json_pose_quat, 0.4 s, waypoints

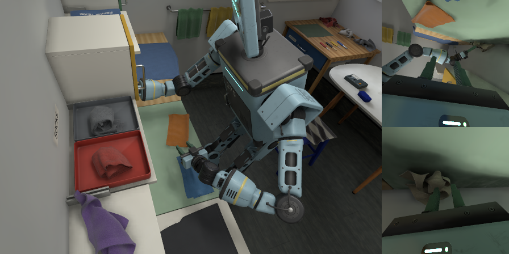R 702 -242 53, 61 32 -73, -47 88 -1, 28. L 392 94 156, 17 -94 -30, 98 17 0, 43. Base. Camera 657 667 1012, -30 -59 -75, -93 35 10
{"right": {"position": [0.702, -0.242, 0.053], "rotation": [0.361, -0.228, 0.900, 0.085], "gripper": 0.028}, "left": {"position": [0.392, 0.094, 0.156], "rotation": [0.451, 0.519, 0.619, -0.379], "gripper": 0.043}, "base": [0.000, 0.000, 0.000]}

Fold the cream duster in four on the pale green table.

{"right": {"position": [0.708, -0.244, 0.051], "rotation": [0.360, -0.251, 0.894, 0.094]}, "left": {"position": [0.392, 0.094, 0.155]}}
